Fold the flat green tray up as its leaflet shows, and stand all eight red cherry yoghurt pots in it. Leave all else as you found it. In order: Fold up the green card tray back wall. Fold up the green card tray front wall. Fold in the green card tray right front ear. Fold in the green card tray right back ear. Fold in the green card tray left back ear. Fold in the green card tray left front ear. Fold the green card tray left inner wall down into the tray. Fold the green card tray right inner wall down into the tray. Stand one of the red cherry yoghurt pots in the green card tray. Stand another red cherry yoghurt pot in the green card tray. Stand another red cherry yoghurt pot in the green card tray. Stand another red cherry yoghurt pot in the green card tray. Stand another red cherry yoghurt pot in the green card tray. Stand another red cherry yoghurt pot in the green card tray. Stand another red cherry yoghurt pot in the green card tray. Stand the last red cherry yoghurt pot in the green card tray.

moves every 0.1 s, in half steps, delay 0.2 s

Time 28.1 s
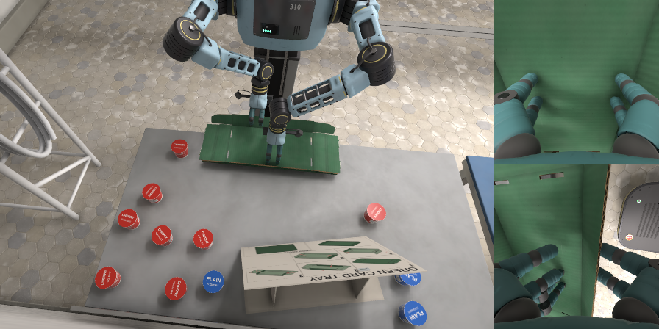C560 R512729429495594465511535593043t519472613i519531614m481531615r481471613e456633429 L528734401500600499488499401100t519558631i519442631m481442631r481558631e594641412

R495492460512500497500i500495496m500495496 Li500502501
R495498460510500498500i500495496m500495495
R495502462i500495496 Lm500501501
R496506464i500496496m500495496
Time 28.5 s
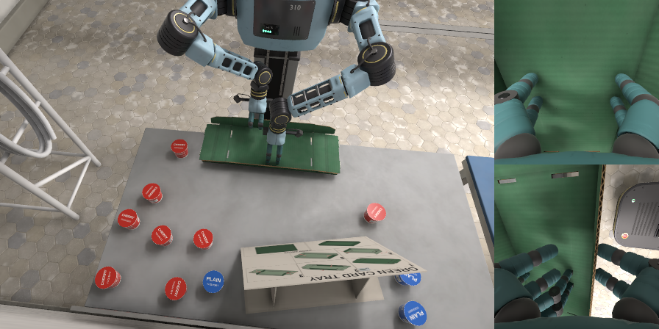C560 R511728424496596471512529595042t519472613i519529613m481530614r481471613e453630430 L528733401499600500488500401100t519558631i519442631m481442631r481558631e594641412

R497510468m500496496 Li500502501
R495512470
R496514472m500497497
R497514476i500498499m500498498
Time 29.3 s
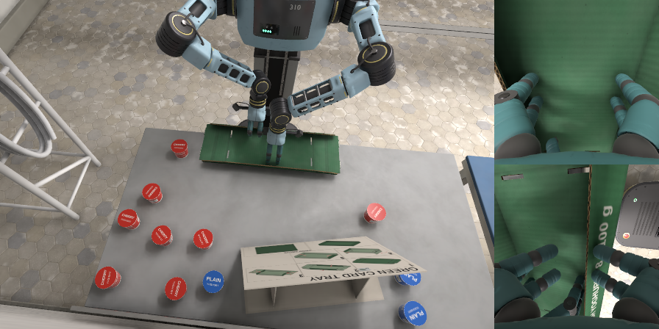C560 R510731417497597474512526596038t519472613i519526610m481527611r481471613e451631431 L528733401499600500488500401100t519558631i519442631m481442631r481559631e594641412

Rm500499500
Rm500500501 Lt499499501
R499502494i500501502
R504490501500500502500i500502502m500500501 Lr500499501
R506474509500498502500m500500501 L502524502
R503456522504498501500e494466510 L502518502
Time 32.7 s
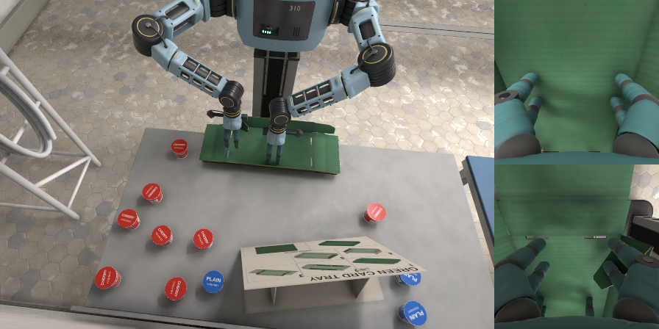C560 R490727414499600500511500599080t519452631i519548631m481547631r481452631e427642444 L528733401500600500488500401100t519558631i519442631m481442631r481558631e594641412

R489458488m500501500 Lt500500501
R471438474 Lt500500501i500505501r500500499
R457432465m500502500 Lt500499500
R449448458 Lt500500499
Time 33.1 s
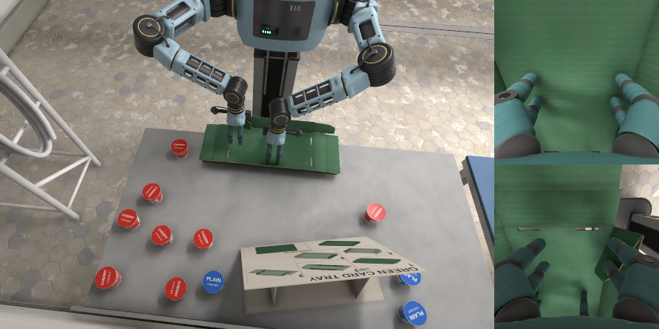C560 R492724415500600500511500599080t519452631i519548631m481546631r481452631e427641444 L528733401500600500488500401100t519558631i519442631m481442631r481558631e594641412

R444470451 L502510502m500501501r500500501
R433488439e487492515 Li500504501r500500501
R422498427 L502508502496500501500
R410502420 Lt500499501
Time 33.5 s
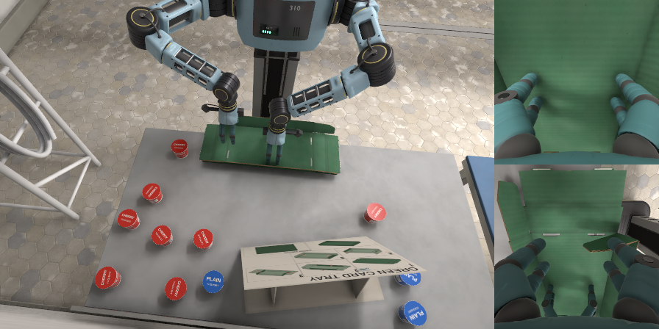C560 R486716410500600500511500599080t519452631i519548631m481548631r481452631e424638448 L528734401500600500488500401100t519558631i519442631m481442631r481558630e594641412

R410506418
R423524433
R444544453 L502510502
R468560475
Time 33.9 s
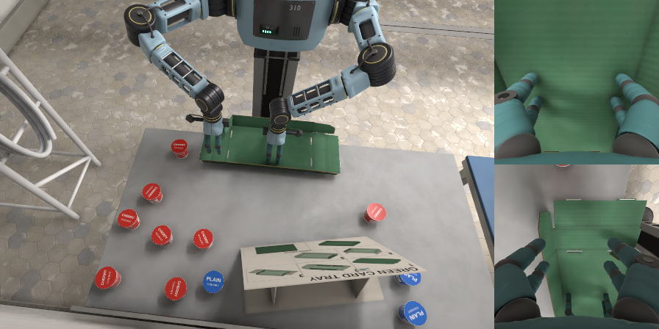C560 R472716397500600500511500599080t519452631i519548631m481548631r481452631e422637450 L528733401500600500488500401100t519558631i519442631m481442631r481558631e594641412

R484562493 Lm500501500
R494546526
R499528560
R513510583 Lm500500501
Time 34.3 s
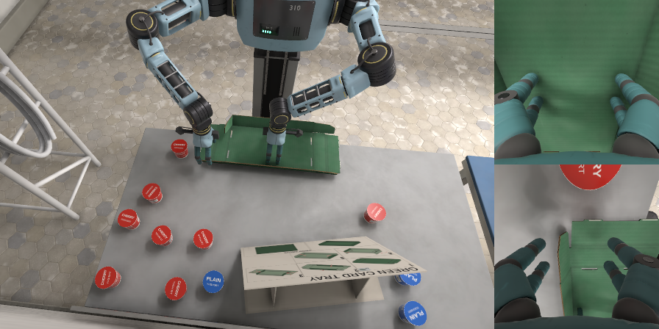C560 R465723391500600500511500599080t519452631i519548631m481548631r481452631e423641449 L528733401500600500488499401100t519558631i519442631m481442631r481558631e594641412

R531502591e475494532
R557500581r500501500e492496510
R579500566e508496488
R591500541r500502500e528500463
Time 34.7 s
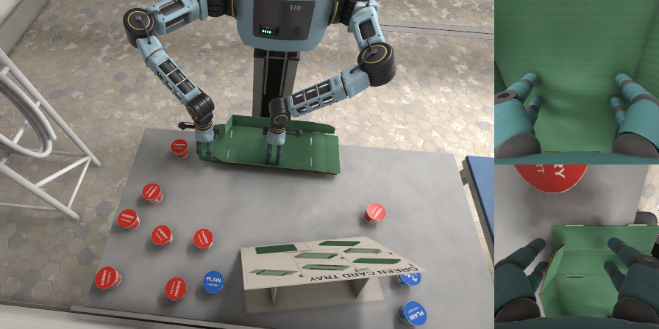C560 R466727401500600499511501599080t519452631i519548631m481548631r481450631e419642454 L528733401500600499488499401100t519558631i519442631m481442631r481558631e594641412

R594500516r500502501e541502448 Lt500499500
R588500488r500503501e552502439
R579500470 Lm500500499
R564498457
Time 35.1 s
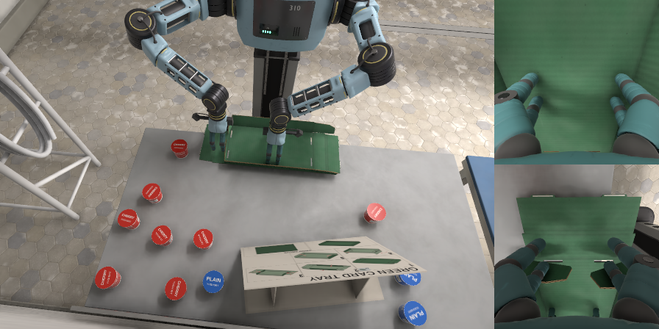C560 R478727409499600499511501599080t519452631i519548631m481548631r481451631e421641451 L528733401499600500488500401100t519558631i519442631m481442632r481558631e594641412

R551498454
R532498462
R519496475r500499499
R504478499 Lm500500501
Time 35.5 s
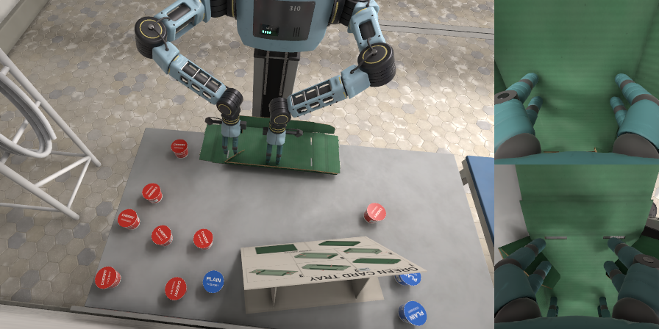C560 R489727404499600500511500599080t519452631i519548631m481548631r481454632e430642442 L528734401500600499488499401100t519558631i519442631m481442631r481558631e594641412

R492458518r500498499
R477438534
R469432542r500498500
R473448535 Lm500501500
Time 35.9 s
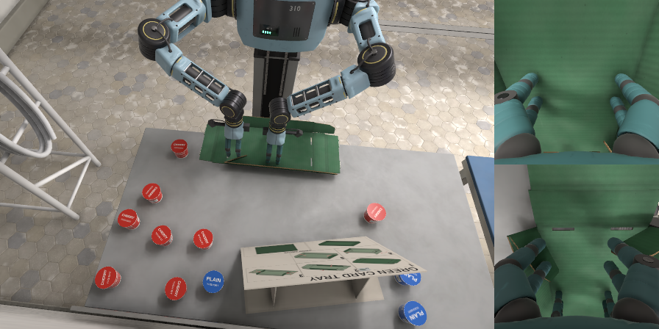C560 R490724402500600500511500599080t519452631i519548631m481548631r481454631e431641441 L528734401500600499488499401100t519558631i519442631m481442631r481558631e594641412

hold
R494488510
R499496504
Li500503501
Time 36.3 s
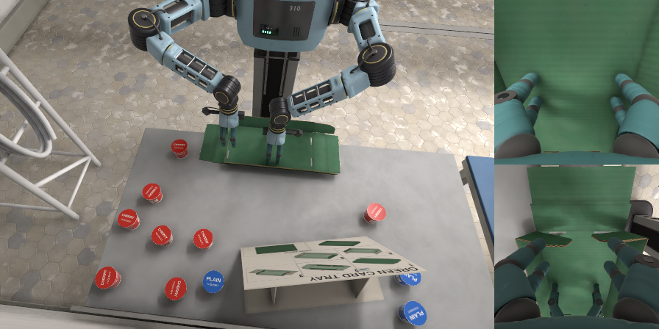C560 R486716407500600499511501599080t519452631i519548631m481548631r481452631e425638447 L528734401500600499488499401099t519558631i519442631m481442631r481558631e594641412

Lm500501501
hold
hold
R516502488496500501500t500498500i500502500m500502500r500498500 L502496502
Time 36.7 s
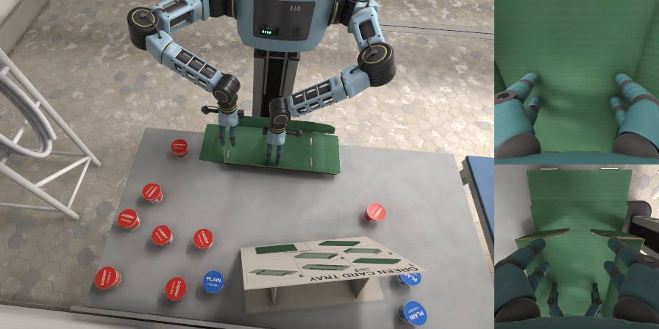C560 R486715408500600500511500599080t519452631i519548631m481548631r481452631e425637447 L528734401500600499488499401099t519558631i519442631m481442631r481558631e594641412

R534504476492500502500 L506482501
R558508458486500503500 L528464498498500500500
R576510448481500506500 L555446491500500500500t500495500i500506500m500505500r500494500
R589512439477500507500e584500436 L584434483502498500500i500504500m500510500r500490500
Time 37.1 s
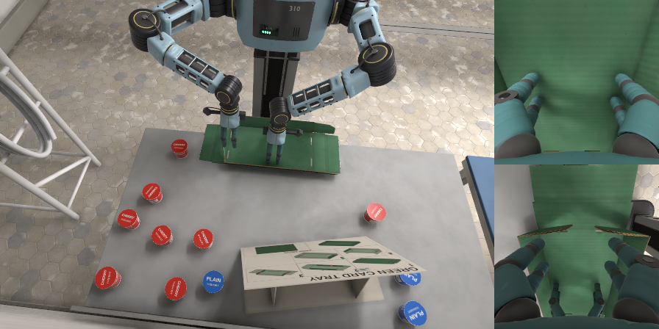C560 R488716405499600498511502599083t519451631i519550631m481549631r481451631e426638446 L528733401500600499488499401097t519557631i519444632m481442632r481558631e594640412

R594512436475500508500 L603428477t500495500m500509499r500495500
R596514433475500508500 L616430468t500495500i500503499m500503499r500495500
R594514434477500505500 L620438460t500495500m500502500r500497500e603464536
R583512442479500505500 L622454450i500503500m500501500
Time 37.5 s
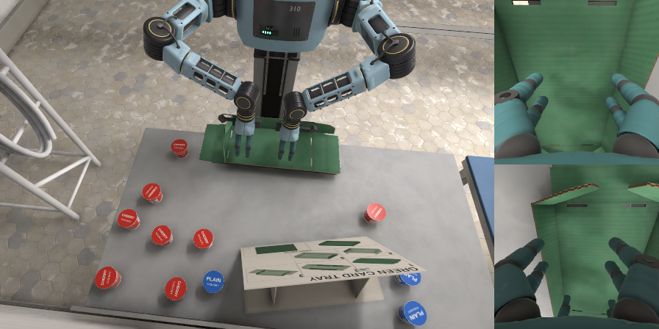C560 R501718396495599487511513599084t519450631i519550631m481550631r481450631e437638437 L541723398500600499488499401088t519552631i519448632m481451631r481551631e605634414

R567512454482500504500 L622470442t500491500i500514501m500516500r500485500
R543528474 L625486435t500499500i500502500m500501500r500499500
R523548491492500502500 L622496431t500501500
R507558503 L614500435t500504500i500495499
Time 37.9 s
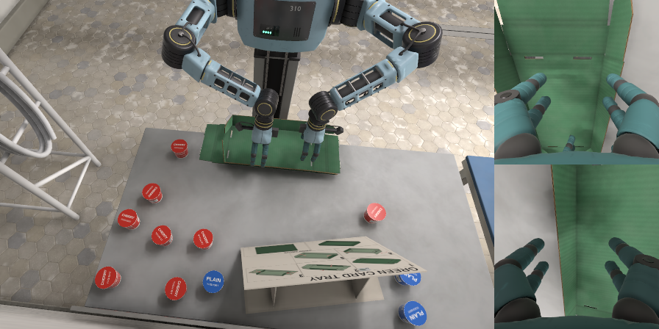C560 R512720387492597478510523597084t519450631i519550631m481550631r481450631e451640430 L557716391499600500488500401078t519547631i519453631m481454631r481547631e621630420

R500558508 L599502441
R496542511498506498500 L571502459
R494528510500514498500
R490514510500526498500
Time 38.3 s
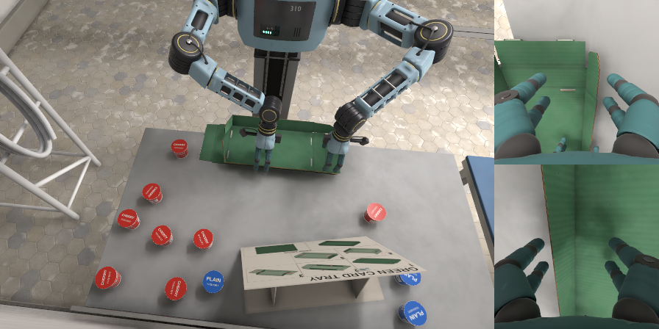C560 R515728386491596475510526596084t519450631i519550631m481550631r481450631e456644428 L577716380499600500488500401079t519548631i519453631m481453631r481548631e631632425

R486508511500538500500
R484508512498544500500
R483506514498548502500 L500504502
R483506516498550502500m500502501 L502526508
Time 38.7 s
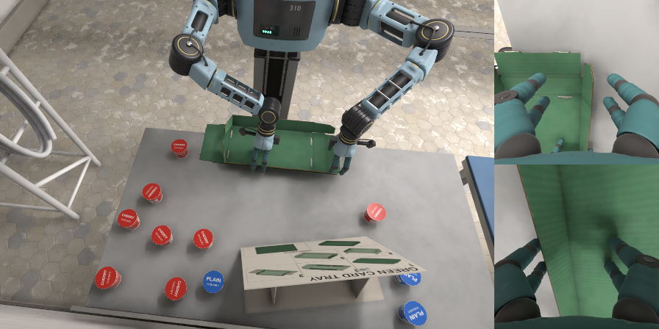C560 R514730387489597477523525594085t519449631i519550631m481549631r481450631e456646428 L580716378500600500488500401079t519548631i519452631m481453631r481548631e632632426

R485506516498548502500 L503552514e495512495
R489506513498536502500t500502501 L504568516
L504566520
Rt500503501 L509548539e516528509
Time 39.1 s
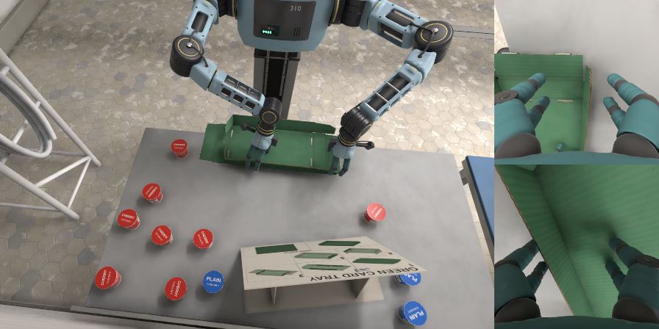C560 R512730389485597480543525587085t518448631i519550631m481550631r481450631e456647428 L581719379500600500489500401079t519548631i519452631m481453631r481548631e632633426

L517526564e539524528
Rt501502500i500499500m500498501r500502500 L507510587
Rt500504500i500493500m500492501r500508500 L491502596
Rt500508501i500488501m500486501r500513501 L464500592
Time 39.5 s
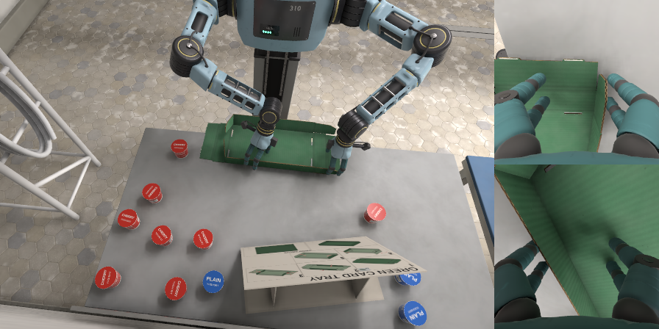C560 R511730390483597482550524583085t518449631i519550631m481552631r481450631e456647428 L582728385500600500488500401079t519548631i519452631m481453631r481548631e634637427

Rt500506501i500491501m500488501r500510501 L441498581
Rt500506500i500495500 L421498559r500498500
Ri500499499m500494500r500500499 L412498536
Rt500502499i500502499m500496500r500498499 L410498510r500497500
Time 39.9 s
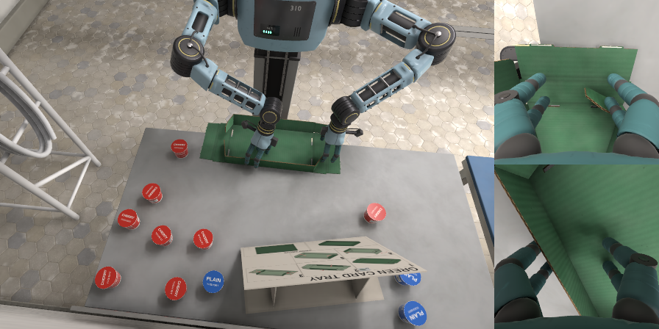C560 R512730390483597482550524583072t518453632i519541632m481546631r481461632e456647428 L577728398500600499489499401079t519548631i519452631m481453631r481550631e638638430

Rt500501500i500503499m500498500r500496499 L414500491
Ri500504500 L426498474e431502458
Rt500500501m500499501r500497500 L440500469
Ri500503500 L458498470
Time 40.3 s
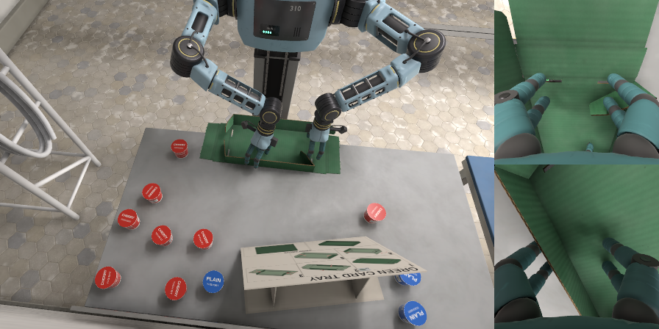C560 R512730390483597482551525583073t518453631i519542631m481545631r481459631e456647428 L564728400501600500489500401079t519548631i519452631m481453631r481547631e629638424

Rr500498500 L477494481
Rt500501500m500499501r500498500 L498472498r500501500
L512448516
Ri500501500 L529430528r500502500
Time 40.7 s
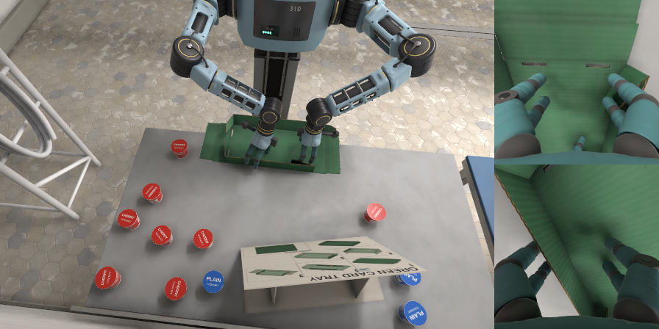C560 R512730390483597482551525583077t518452632i519545631m481546631r481457631e456647428 L558728396500600500488500401079t519548631i519452631m481453631r481546631e622638419

L543426537
L558446548
Rm500500501 L573470557
L591490574
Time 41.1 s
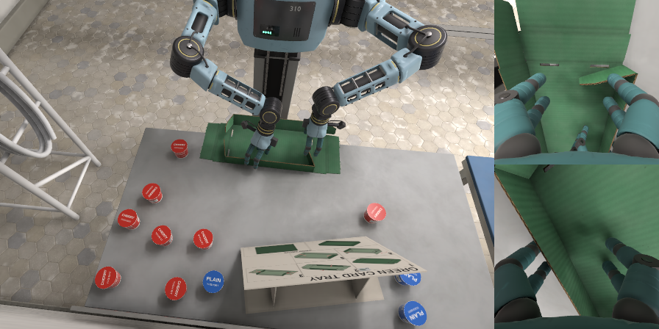C560 R512730390483597482551525583078t518452631i519545631m481546631r481456631e456647428 L562718400500600499489499401079t519548631i519452631m481453631r481548631e628634423

L603500583
L599518584
L585536575e577546593
Rt500501500 L557558551e546550559
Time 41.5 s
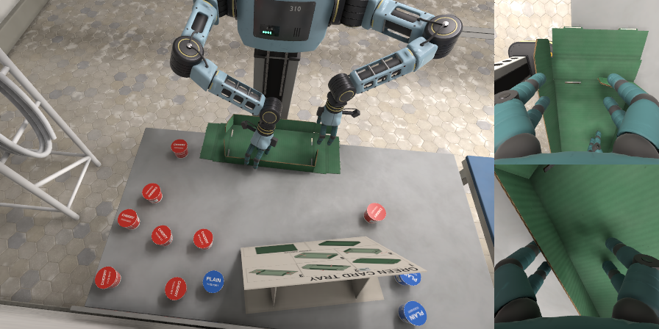C560 R512730390483597482551525583078t518452631i519546631m481546631r481456631e456647428 L574716408500600499488499401079t519548631i519452631m481453631r481548631e641634434

L532568522
L516554480
L506532443
L488512421
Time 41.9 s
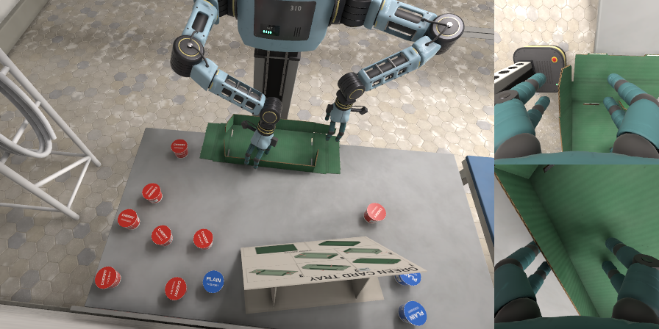C560 R512730390483597482551525583078t518451631i519546631m481545631r481456631e456647428 L585723418499600500488499401079t519548631i519452631m481453631r481548631e651641446

L468502413
L441500421
L422498436
L412498463e429496430
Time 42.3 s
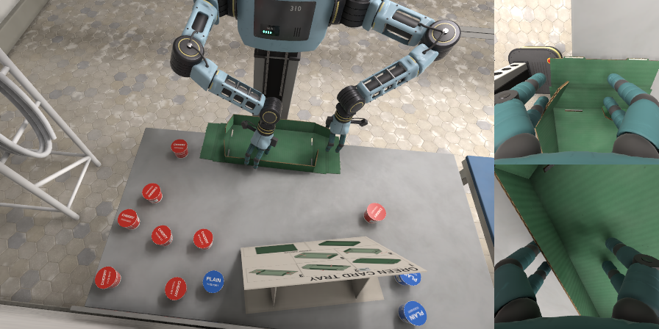C560 R512730390483597482551525583078t518451631i519546631m481546631r481456631e456647428 L584727406500600500488500401079t519548631i519452631m481451631r481548631e647642440

L411498485m500502500
L418498508
L431496522
L461478517
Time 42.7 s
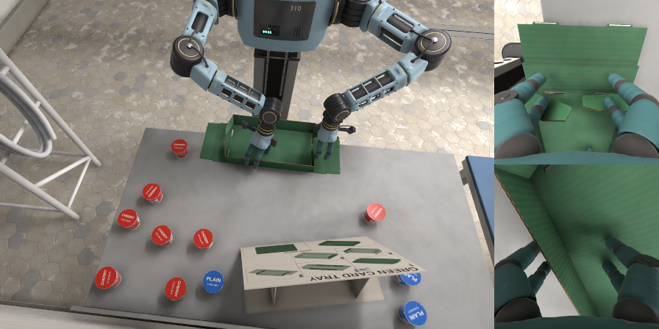C560 R512730390483597482551524583078t518451631i519546631m481546631r481456631e456647428 L571727400500600500488500401079t519548631i519452631m481451631r481548631e636641428

L492456502
L526438488
L544432484
L540448487
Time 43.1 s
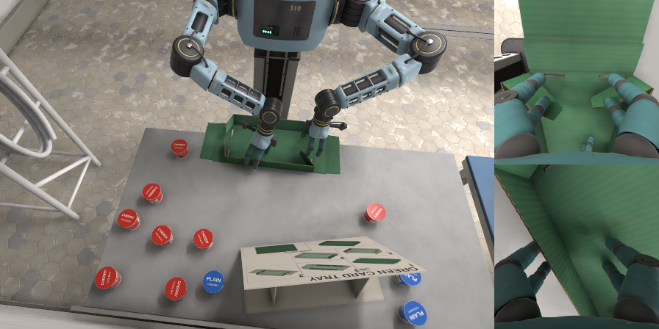C560 R512730390483597482551524583078t518451631i519546631m481546631r481456631e456647428 L565723401500600500488500401079t519548631i519452631m481453631r481548631e631641425

Lm500499500
L510488498
hold
hold
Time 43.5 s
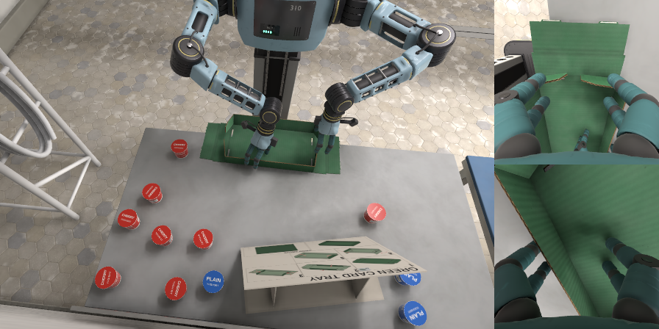C560 R512730390483597482551525583078t518451631i519546631m481546631r481456631e456647428 L571716399500600500488500401079t519548631i519452631m481453631r481548631e637638429

hold
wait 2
L498500498
hold
hold
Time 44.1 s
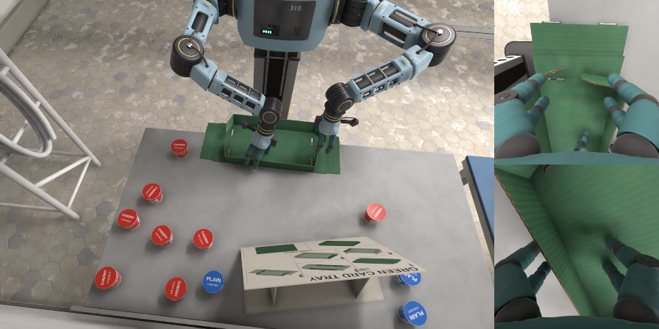C560 R512730390483597482551524583078t518451631i519546631m481546631r481456631e456647428 L571715399500600500488500401079t519548631i519452631m481452631r481548631e637638430

hold
hold
L506500507498510502500t500492494i500511489m500510490r500490490
L513500513497522505500t500488487i500514486m500513486r500487486
L523500521494534510500t500483483i500517483m500518483r500482483
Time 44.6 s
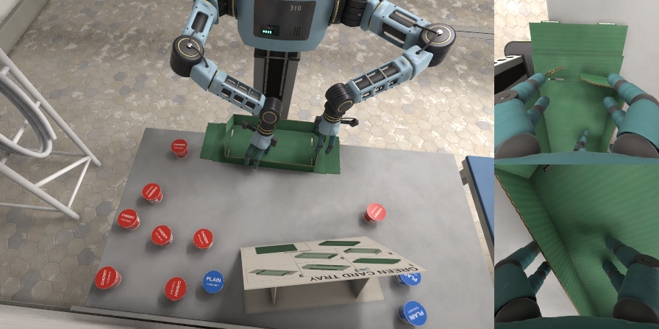C560 R512730390483597482551524583078t518451631i519546631m481546631r481456631e456647428 L571715399500600500488500401079t519548631i519452631m481452631r481548631e637638429

L531498528492542510500t500492496i500504500m500505500r500495500
L535498529491548512500t500493498i500512497m500512497r500487497
L538498530491550512500t500498497i500501498m500501498r500499498
L538500530491552512500t500493495i500512493m500511493r500489493
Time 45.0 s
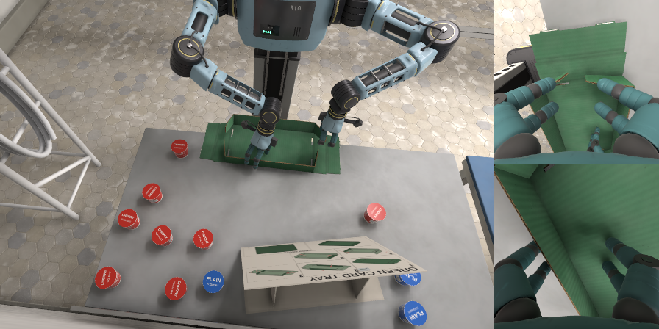C560 R512730390483597482551524583078t518451631i519546631m481546631r481456631e456647428 L574716402495600497471496404048t518532619i519467619m481467620r481533620e642638434

L538500530491552512500t500489493i500517490m500517490r500483490
L538500530491552512500t500500499i500499499m500499499r500501499
L539500528491550512500t500496496i500504496m500504496r500496496
L540500530491550512500t500506500i500490501m500490500r500510500
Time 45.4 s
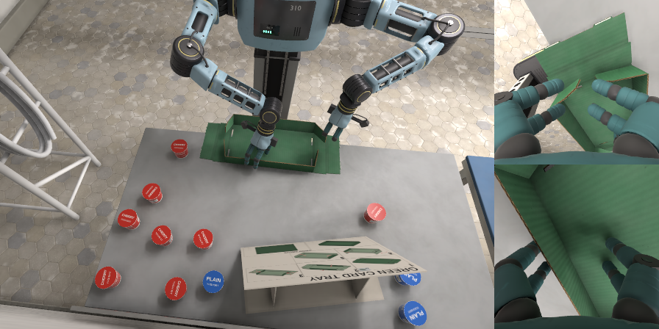C560 R512730390483597482551524583078t518451631i519546631m481546631r481456631e456647428 L580716406487599494447488416025t519523613i519481612m481481613r481519613e650640444

L538500530491550512500
L538500530491552512500
L537500528491552512500
L537500528491552512500
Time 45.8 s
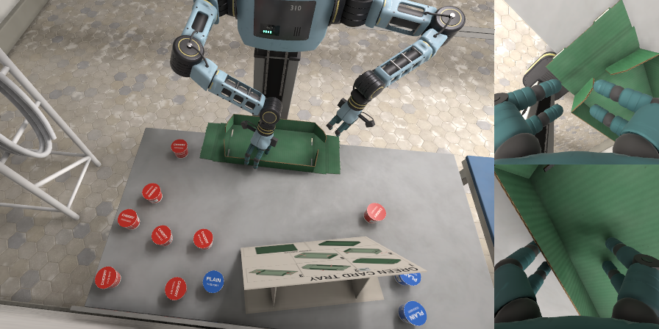C560 R512730390483597482551524583078t518451631i519546631m481546631r481456631e456647428 L586716410479598494427480434037t519527613i519474613m481474612r481526612e656642457

L535504527491552512500
L530516526491552512500
L523534521491552512500
L512556518491550512500
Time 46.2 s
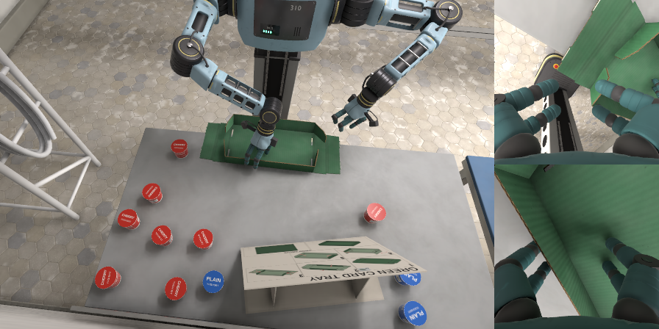C560 R512730390483597482551525583078t518451631i519546631m481546631r481456631e456647428 L592716415471595496414472458040t519528613i519472613m481472612r481528612e659644469

L505574513491550512500
L498588511489550513500
L496592509489550513500
L494586510490546510500
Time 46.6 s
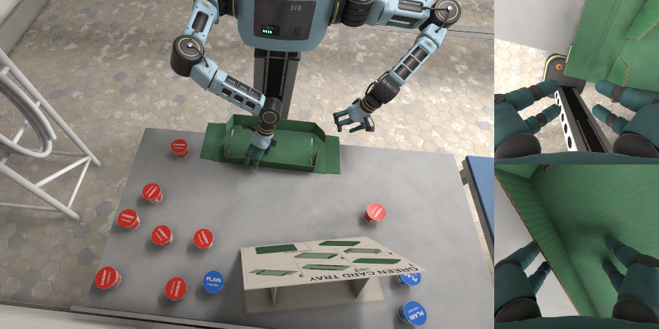C560 R512730390483597482551525583078t518451631i519546631m481546631r481456631e456647428 L594725417463593500408464484040t519528613i519472613m481472612r481528612e660645472

L492572508492538508500
L477548509493526506500
L461526509
L451510509
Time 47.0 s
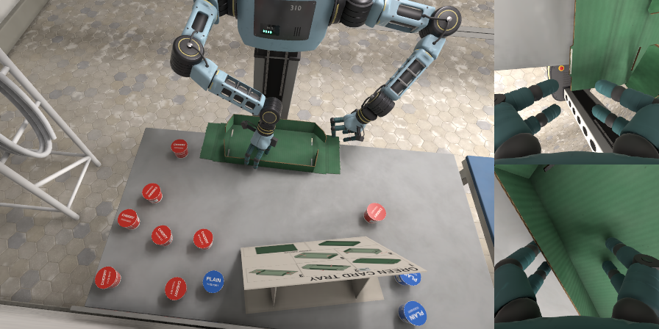C560 R512730390483597482551524583078t518451631i519546631m481546631r481456631e456647428 L593738418459591505409458508040t519528613i519472613m481472612r481528612e658646465

L451496509
L464472506
L474444502500500500500
L475424498
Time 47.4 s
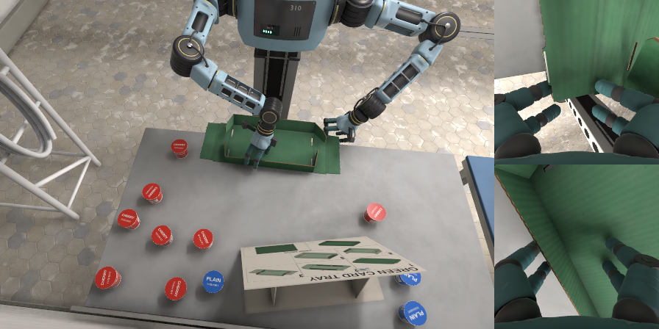C560 R512730390483597482551524583078t518451631i519546631m481546631r481456631e456647428 L586740420458591506410458512040t519528613i519472613m481472612r481528612e657647459

L466416493i500500499
L451420491
L432426489i500501499
L414434491
